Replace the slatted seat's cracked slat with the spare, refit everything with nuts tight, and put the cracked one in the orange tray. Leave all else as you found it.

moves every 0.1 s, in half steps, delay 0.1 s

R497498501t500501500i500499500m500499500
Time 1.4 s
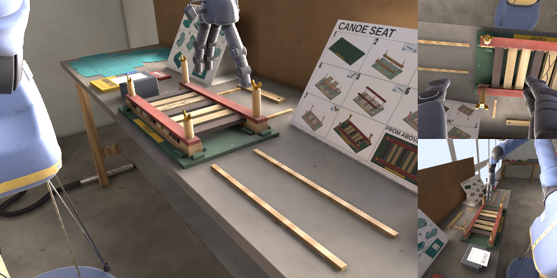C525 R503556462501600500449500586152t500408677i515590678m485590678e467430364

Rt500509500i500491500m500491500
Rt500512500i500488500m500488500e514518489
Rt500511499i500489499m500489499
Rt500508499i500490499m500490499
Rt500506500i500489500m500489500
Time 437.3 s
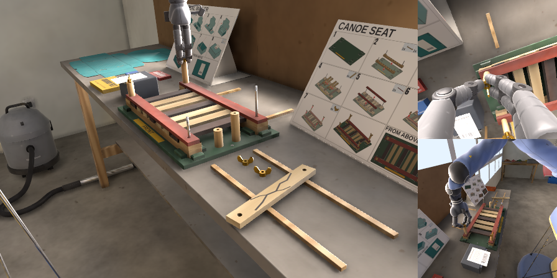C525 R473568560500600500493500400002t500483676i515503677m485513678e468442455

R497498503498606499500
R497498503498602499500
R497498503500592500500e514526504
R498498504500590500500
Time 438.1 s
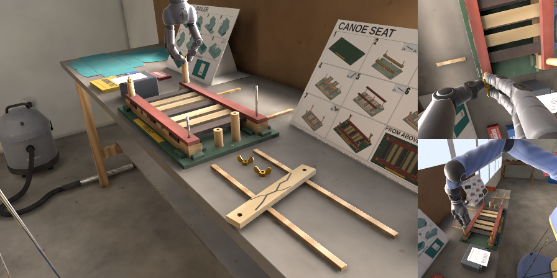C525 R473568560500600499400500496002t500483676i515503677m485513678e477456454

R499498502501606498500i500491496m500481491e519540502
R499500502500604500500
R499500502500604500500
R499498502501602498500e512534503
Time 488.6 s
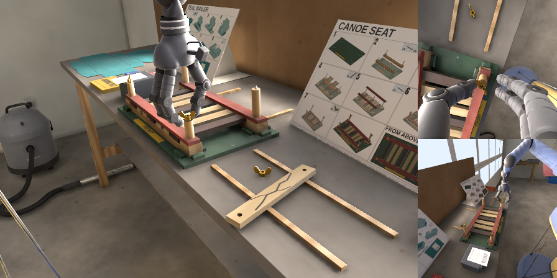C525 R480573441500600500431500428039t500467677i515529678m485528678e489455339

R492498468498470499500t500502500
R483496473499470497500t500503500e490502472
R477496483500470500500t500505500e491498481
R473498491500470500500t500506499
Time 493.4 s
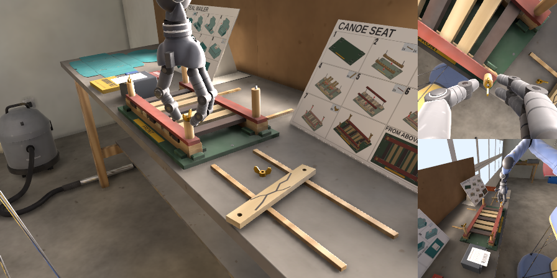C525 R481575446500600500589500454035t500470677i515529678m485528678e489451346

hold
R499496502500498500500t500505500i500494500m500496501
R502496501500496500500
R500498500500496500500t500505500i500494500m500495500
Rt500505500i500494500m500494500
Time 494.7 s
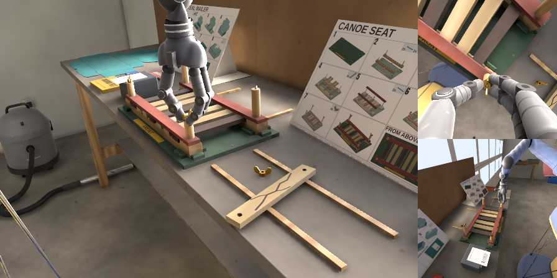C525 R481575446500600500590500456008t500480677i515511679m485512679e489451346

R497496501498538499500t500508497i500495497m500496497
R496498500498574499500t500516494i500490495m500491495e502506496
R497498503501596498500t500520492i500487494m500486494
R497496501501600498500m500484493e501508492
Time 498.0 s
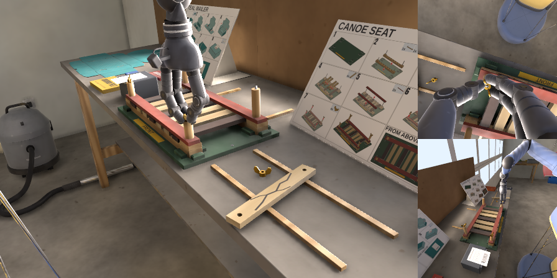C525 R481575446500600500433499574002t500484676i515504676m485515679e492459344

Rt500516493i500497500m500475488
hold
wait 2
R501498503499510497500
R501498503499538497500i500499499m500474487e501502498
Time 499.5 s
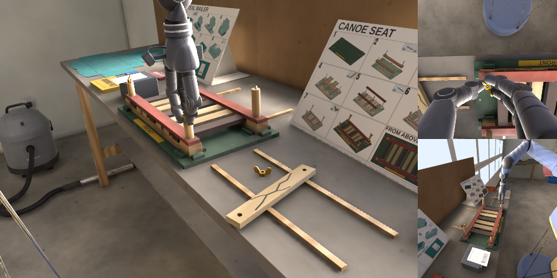C525 R481575446499600500458500591005t500484676i515503676m485520680e493460344

Rt500497500i500504500m500502499
Rt500495500i500507501m500503499
Rt500487500i500522502m500507498
Rt500490501i500527503m500506498
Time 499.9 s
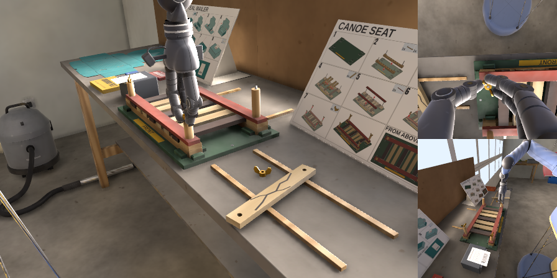C525 R481576446499600500459500591010t500480676i515504675m485523680e493460344

R502490505t500496501i500528504m500502499
R497470503i500510501e491484492
R496450498501498498500t500502500i500499501m500498500e477456488
R502444494501490498500i500495500e469444487
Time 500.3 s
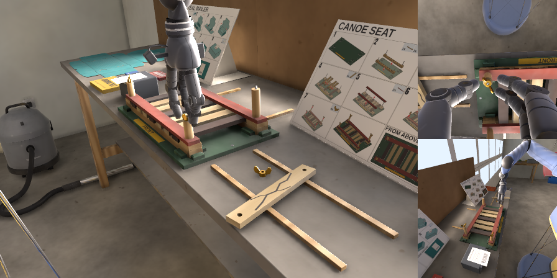C525 R481572447500600500459500591034t500472677i515530678m485527678e491455343

R511452490500478500500e474460480
R528472481500460500500e484490471
R543492471500442500500e492516462
R550508465500432500500e500534459
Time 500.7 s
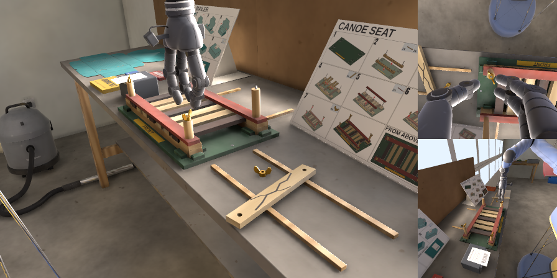C525 R484564444500600501445500583030t500473677i515526678m485526678e487450340

R553514462498426499500
R553522462498422499500
R553532462499420497500e498528469
R553542462501420498500e498528469
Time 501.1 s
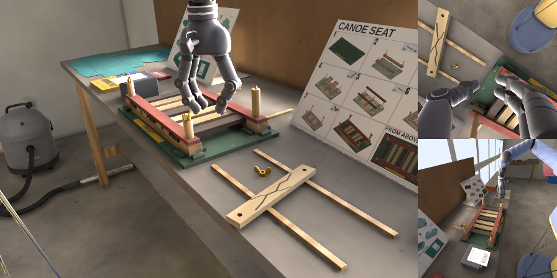C525 R496568436499600500411499545030t500473677i515526678m485526678e487455332

R554546460501420498500e499530471
R556546461501420498500e500530474
R553546462501424498500e501528478
R547544466499432497500
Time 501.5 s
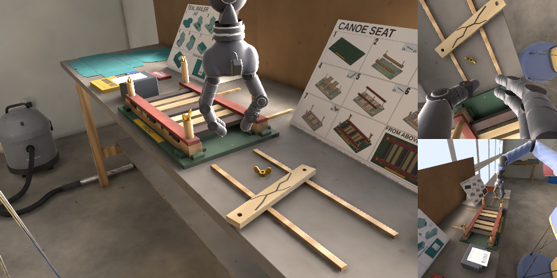C525 R509579427499600500402500482030t500473677i515526678m485526678e486462326

R534542476499448497500
R519542486501468498500
R507538494501486498500
R499520497
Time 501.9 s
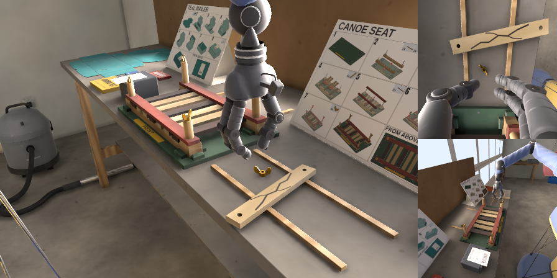C525 R516588422500600500413500451030t500473677i515526678m485526678e488467325

R497502501
R496496500500500500500
hold
hold
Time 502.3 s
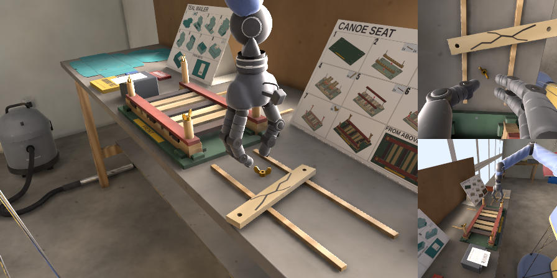C525 R516590422500600500413500451030t500473677i515526678m485526678e488467325

hold
hold
R499514502500508500500t500505500i500495500m500495500
R500530504500514500500e512532503
R499540502498512499500t500505500i500495500m500495500e516548498
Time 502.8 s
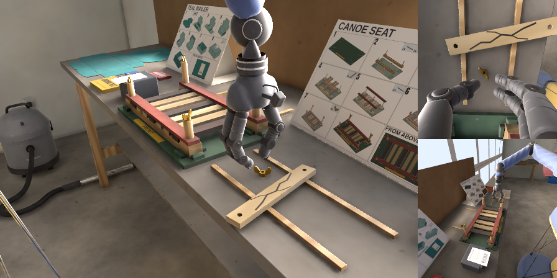C525 R517592422500600500411500454025t500475677i515524678m485523678e488468325

R498534499t500505500i500495500m500495500
R497518501t500505500i500495500m500495500
Rt500505500i500495500m500495500
Rt500505500i500495500m500495500
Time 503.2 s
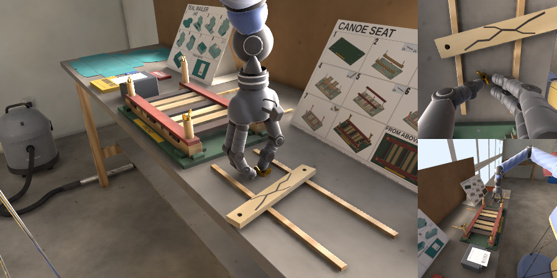C525 R517598422500600500410500457013t500482677i515518678m485517678e490474325

Rt500505500i500495500m500495500
Rt500505500i500495500m500495500
R498498499t500505500i500495500m500494500
Rt500505500i500495500m500494500
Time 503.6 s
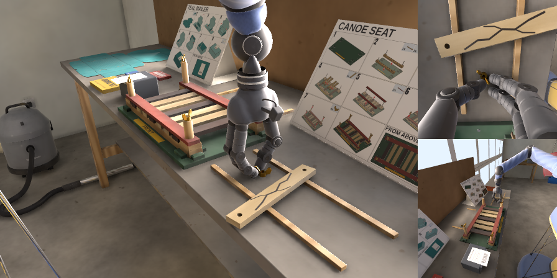C525 R517598422500600500410500457000t500488677i515511678m485511678e490474325

Rt500501500i500499500m500499500
Rt500508496i500494497m500494497
Rt500515493i500489495m500489495
Rt500518491i500485494m500486494
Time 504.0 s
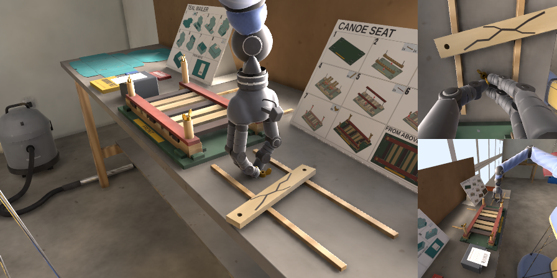C525 R517598422500600500410500457000t500492675i515509677m485506677e490474325

Ri500485494
hold
hold
hold
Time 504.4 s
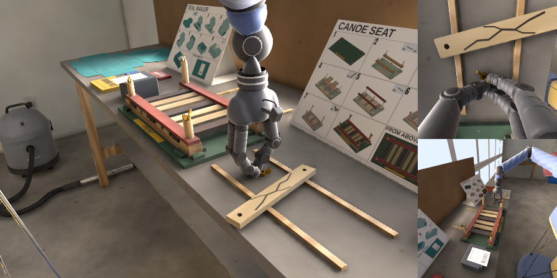C525 R517598422500600500410500457000t500494675i515508678m485504676e490474325

R499494502
R498472504
R498448510501502498500
R498430534501506498500
R502422560500510500500
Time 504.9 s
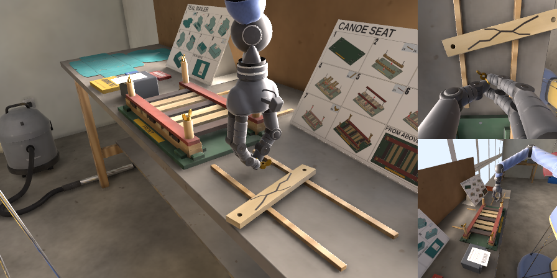C525 R517592424501600500409501458000t500494675i515508678m485504676e490472325

R505420585499512502500e511442575
R506414596499514502500e509432589
R507412601498516499500e509438591
R506414603500516500500e507450590
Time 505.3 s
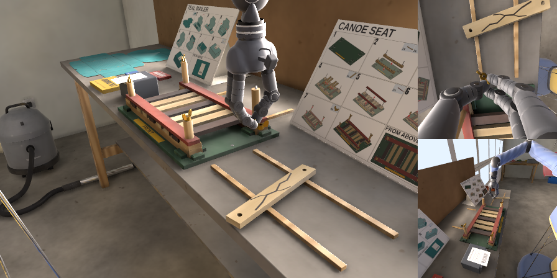C525 R518575441500600500406500467000t500494675i515508678m485504676e491461339

R506424607500516500500e507458595
R507432614501518498500e508466603
R508448619501518498500e510476609
R508464619500518500500e508482612
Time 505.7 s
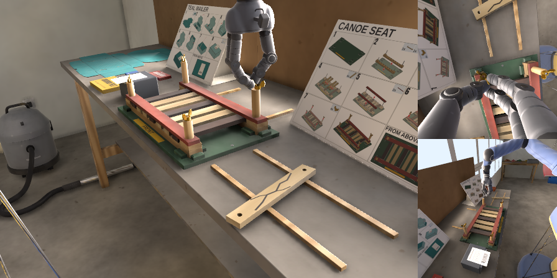C525 R521559467500600500402500480000t500494675i515508678m485504676e493449365

R504480602500516500500t500515493i500485493e501482598
R504492576501512498500e499492574
R501510544503508499500e506510542
R499526522503504499500e511520520
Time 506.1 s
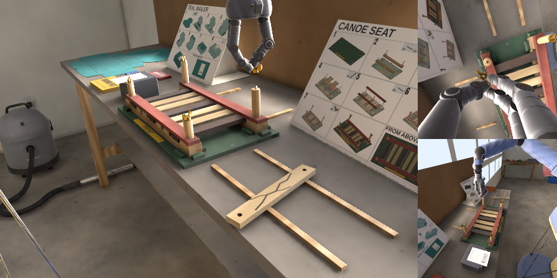C525 R522558484500600499401500490000t500494675i515508678m485504677e493447382

R499522506
R497508501
hold
hold
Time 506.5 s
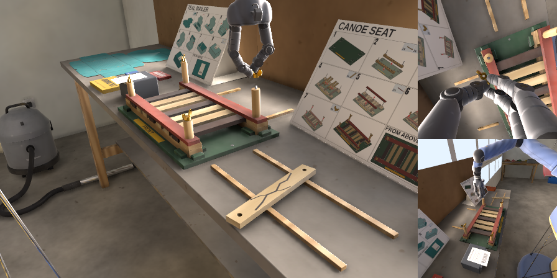C525 R522561485500600500401500490000t500494675i515508678m485504677e494448383

hold
hold
hold
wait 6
R496498483497500503500
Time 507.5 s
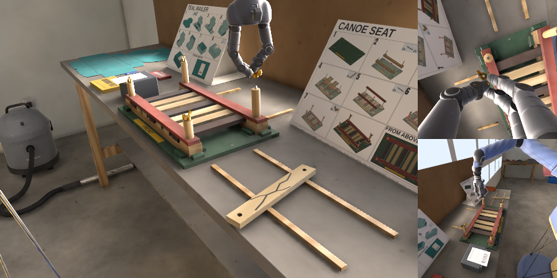C525 R522561485500600500401500490000t500494675i515508678m485504677e494448382

R494498465496500505500
R492498457495500507500
R493500460493500506500i500484493m500489495
R497502477
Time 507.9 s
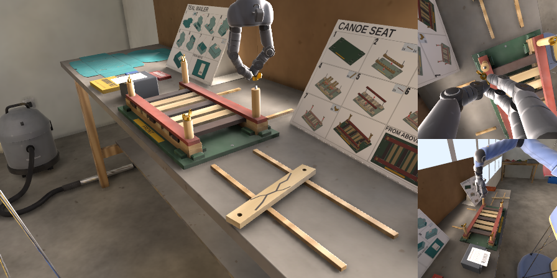C525 R521561478497600498401496490000t500494675i515508678m485504677e494448379

R496502494
R497504501
R497508501
R497510501499500502500
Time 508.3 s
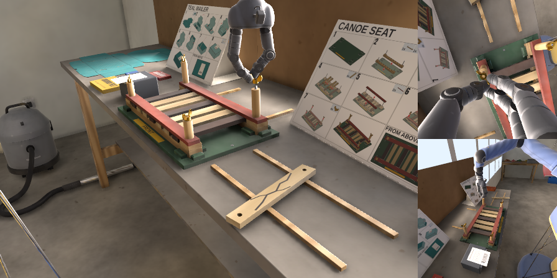C525 R521563476496600496401495490000t500494675i515508678m485504677e494449378

R496510500
R497508501
R498508499
R498506499
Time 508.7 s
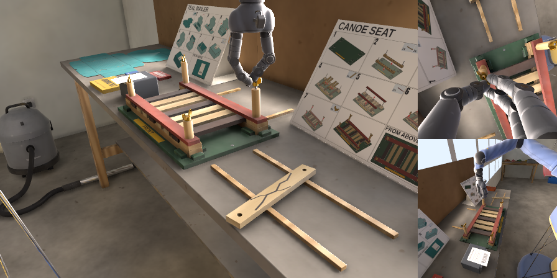C525 R521565476495600496401494490000t500494675i515508678m485504677e495451379

Ri500483492
hold
hold
hold
R501500503501522498500
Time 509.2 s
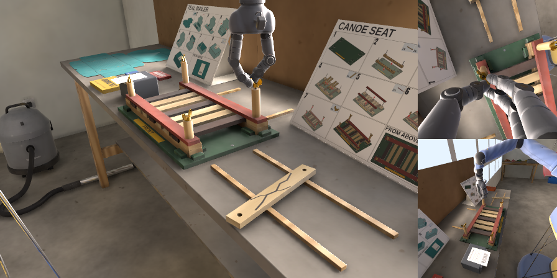C525 R521565476495600495401494490000t500494675i515507677m485504677e495451379

R505500504501548498500e507516494
R509500504500576500500
R514500504500594500500
R515500500500602500500e516538478
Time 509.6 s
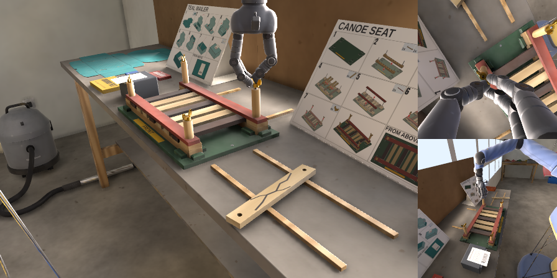C525 R523565476494600498405495529000t500494675i515507677m485504677e497455377

R514500497501602498500e513534475
R513500495499606497500e512534472
R510500491499602497500e507528473
R509500489500594500500e497500477
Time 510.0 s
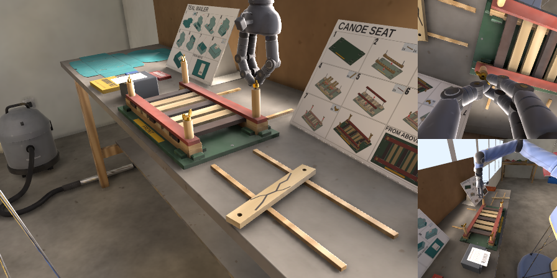C525 R526565476494600502449495586000t500494675i515507677m485504677e499460371

R505500489500580500500e487472486
R501500494500548500500e489474495
R497500497501520498500
hold
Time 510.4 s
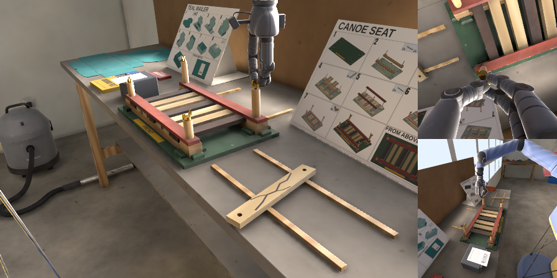C525 R528565474496600505492495600000t500494675i515507677m485504677e496456369

hold
Rt500511495i500488494m500491496
Rt500504499i500496499m500497499
Rt500499500i500501500m500501500
Rt500498500i500502500m500502500
Rt500497500i500503500m500503500
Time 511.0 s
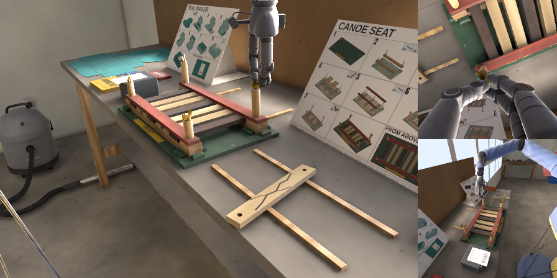C525 R528565474496600505493494600000t500493676i515508678m485505677e496456369

Rt500495500i500504500m500504500
Rt500484501i500513500m500513501
Rt500478501i500522500m500520501
Rt500474501i500516500m500518501
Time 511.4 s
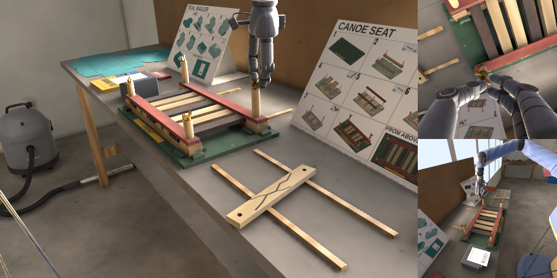C525 R528566474496600505493495600017t500479676i515521678m485517678e496456369

R497496501498500499500t500484500i500508500
R493494501493500495500t500497500
R486492503491498492500t500504500
R474492500492488494500
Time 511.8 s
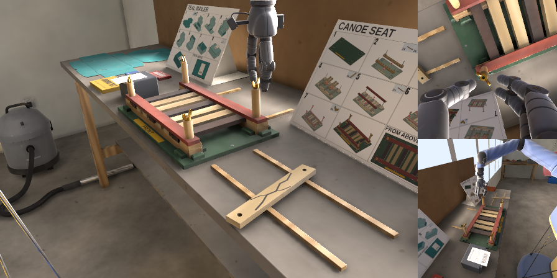C525 R527565474499600502492498600039t500467676i515529678m485528678e496454371

R465496496496476498500
R460498498500470500500
R460498507500468500500e497490503
R462496516500470500500t500501500
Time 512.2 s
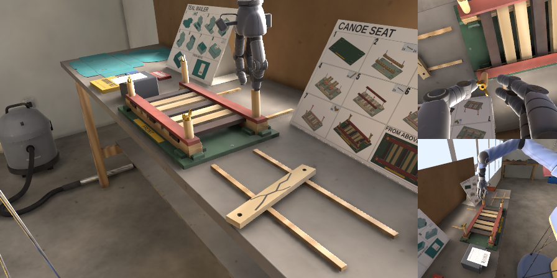C525 R520565473500600500473500596037t500469676i515529678m485528678e495452371

R466496524500470500500
R475498528500470500500t500503500
R486498529500470500500
R497498527500470500500t500504500
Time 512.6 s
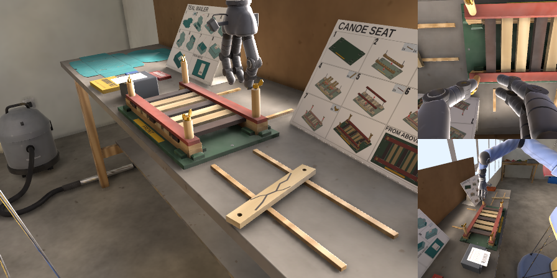C525 R515565478501600500455500590038t500468677i515529678m485528678e494450375

R508498523500470500500t500504500
R514498517500468500500e498494521
R518496508500468500500
R523496497500468500500
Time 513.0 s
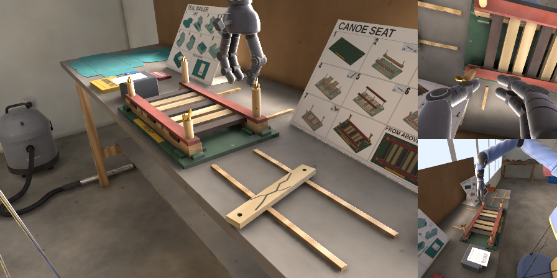C525 R517565482500600500437501577033t500473677i515529678m485528678e494449380

R523498486500470500500t500499500
R519500476500470500500t500497500
R512500466500470500500t500496500
R503498462500470500500t500495500
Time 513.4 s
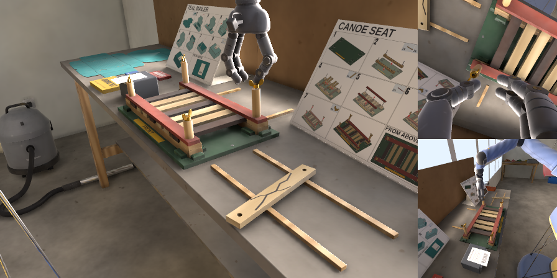C525 R522565478500600500420500559032t500474676i515529678m485528678e493447378

R493496460500470500500t500494501e494492465
R484496462500470500500e493490466
R474498465500470500500t500497501e494494469
R467498475500470500500e496496474
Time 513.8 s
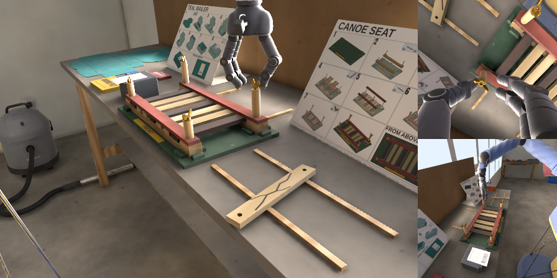C525 R520565471500600500408500540039t500467677i515529678m485528678e491445371

R465498485500470500500e496496485
R465498496499470502500t500502499
R465498505499470502500t500504499
R472496514500468500500t500506499
